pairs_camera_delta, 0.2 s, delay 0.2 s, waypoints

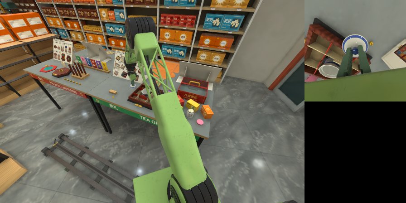R -192 -163 1134, 0 72 69, -42 -63 66, 17. Base. Head -16 43. Camera 746, 0 -73 -69

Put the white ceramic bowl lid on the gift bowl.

position x=+87 y=+22 z=-52 rotation rx=+0.0 ry=-0.1 rz=-0.4 grip=-5 | base forward=+0 left=+0 turn_left=+0.0
